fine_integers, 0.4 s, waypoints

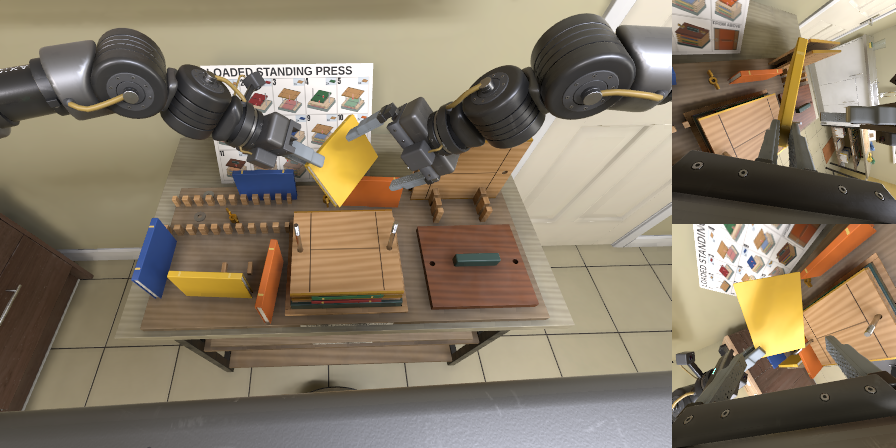R 509 -94 317, 32 63 -71, -32 -63 -70, 110. L 534 14 297, 10 -73 -68, -50 -63 60, 14. Base. Camera 120 -4 723, 55 -3 -84, -6 -100 0
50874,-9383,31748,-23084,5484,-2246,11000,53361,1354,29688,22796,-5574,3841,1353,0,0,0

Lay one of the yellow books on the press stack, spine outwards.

50794,-9395,31719,-23080,5487,-2260,11000,48160,1076,30157,22498,-2946,3290,607,3,1,-6
